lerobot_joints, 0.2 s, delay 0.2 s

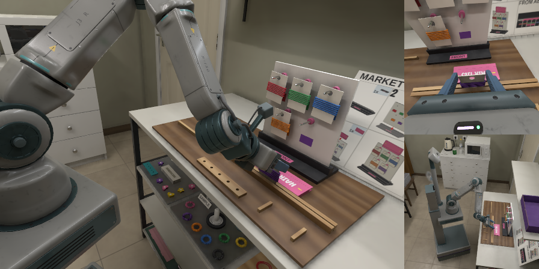R joints 8 44 -56 131 -48 -63 46, 446 -378 82, 76 -33 -56, -41 -91 0, 66. Torso joints 457. Base. Camera -79 -477 409, 76 45 -47, 53 -85 5
{"j1.pos": 7.8, "j2.pos": 44.4, "j3.pos": -55.8, "j4.pos": 130.8, "j5.pos": -48.4, "j6.pos": -63.2, "j7.pos": 46.4, "grip.pos": 60, "t1.pos": 457.4, "forward.pos": 0.0, "left.pos": 0.0, "turn_left.pos": 0.0}

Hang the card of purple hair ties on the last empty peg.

{"j1.pos": 7.9, "j2.pos": 44.4, "j3.pos": -55.8, "j4.pos": 130.8, "j5.pos": -48.3, "j6.pos": -63.2, "j7.pos": 46.3, "grip.pos": 54, "t1.pos": 457.4, "forward.pos": 0.0, "left.pos": 0.0, "turn_left.pos": 0.0}
